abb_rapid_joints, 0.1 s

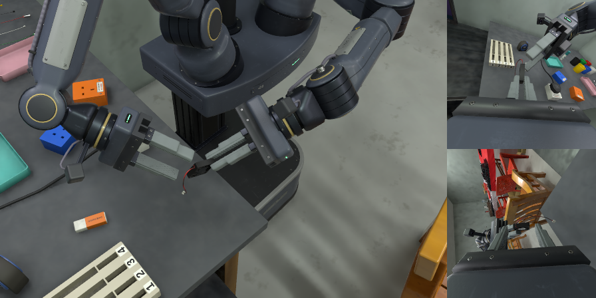R joints 67 9 -7 103 54 83 136, 324 -472 185, 73 51 -46, -36 -28 -89, 58. L joints -24 92 75 52 141 -50 -36, 358 -417 174, -39 -82 -43, -91 27 30, 9. Torso joints 445. Camera 667 -709 764, -43 43 -80, 71 71 0
T_ROB_R: MoveAbsJ [66.8,8.9,-7.0,103.1,54.1,82.7,135.9], vmax, fine, tool0;
T_ROB_R: g_MoveTo 58.0;
T_ROB_L: MoveAbsJ [-24.1,91.6,75.2,52.4,141.4,-49.8,-35.8], vmax, fine, tool0;
T_ROB_L: g_MoveTo 9.1;
Set_torso [444.9];

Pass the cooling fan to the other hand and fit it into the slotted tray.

T_ROB_R: MoveAbsJ [65.6,9.2,-6.3,104.5,55.0,80.2,135.2], vmax, fine, tool0;
T_ROB_L: g_MoveTo 0.0;
